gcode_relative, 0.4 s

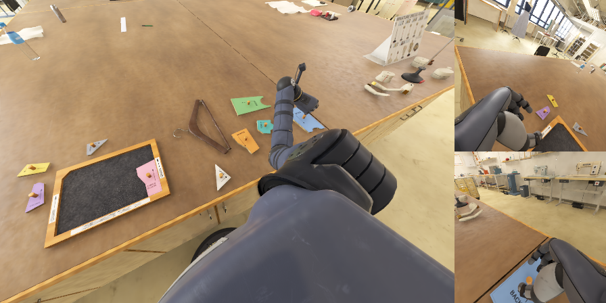R 274 -779 91, 10 -63 -77, -99 -17 0, 23, tips 16 20 125, 15 73 126, 7 43 74, -10 40 66, -21 39 59. L 469 424 247, 63 -62 -47, -66 -75 11, 23, tips 15 -20 124, 15 -73 125, 6 -44 74, -10 -40 66, -22 -39 60. Base. Camera 102 -49 595, 41 -39 -82, -69 -72 0

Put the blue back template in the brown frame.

T1 G91 G1 X-8.7 Y-3.7 Z-37.2 A0.0 B0.0 C-0.7 S23.1
T2 G91 G1 X0.0 Y0.0 Z0.0 A0.0 B0.0 C0.0 S23.3
M100 (base) 0.0 0.0 0.1
